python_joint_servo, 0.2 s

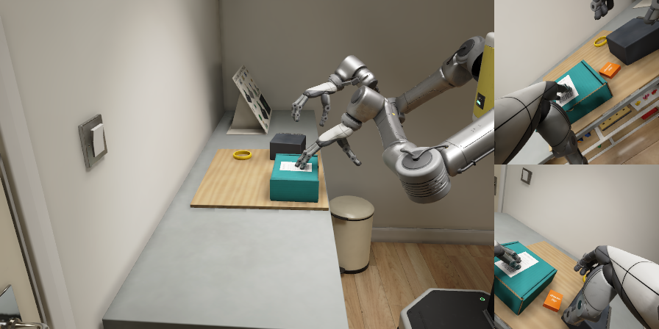R joints 34 35 -26 126 26 -85 47, 644 -160 1035, 22 21 -95, 96 14 25, 77, tips 11 4 133, 25 97 136, 7 97 135, -11 98 132. L joints 53 31 -62 120 31 -99 81, 579 24 938, -9 -1 -100, -100 4 9, 104, tips 6 32 123, 28 -141 119, 6 -158 117, -16 -141 119. Torso joints 744. Base. Camera 696 1271 1449, 11 -92 -38, -99 -11 -3
right.servo_j([0.585, 0.607, -0.446, 2.197, 0.459, -1.482, 0.817])
right.gripper.move(0.077)
right.move_thumb(0.011, 0.004, 0.133)
right.move_index(0.025, 0.097, 0.136)
right.move_middle(0.007, 0.097, 0.135)
right.move_ring(-0.011, 0.098, 0.132)
left.servo_j([0.930, 0.544, -1.079, 2.088, 0.548, -1.726, 1.418])
left.gripper.move(0.104)
left.move_thumb(0.006, 0.032, 0.123)
left.move_index(0.028, -0.141, 0.119)
left.move_middle(0.006, -0.158, 0.117)
left.move_ring(-0.016, -0.141, 0.119)
torso.move(0.744)
base.move(0.000, 0.000, 0.000)

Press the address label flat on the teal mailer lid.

right.servo_j([0.586, 0.607, -0.446, 2.194, 0.459, -1.480, 0.816])
right.move_index(0.025, 0.097, 0.135)
right.move_middle(0.006, 0.097, 0.135)
right.move_ring(-0.011, 0.097, 0.131)
left.servo_j([0.944, 0.544, -1.059, 2.096, 0.578, -1.748, 1.414])
left.move_index(0.028, -0.142, 0.119)
left.move_middle(0.005, -0.156, 0.118)
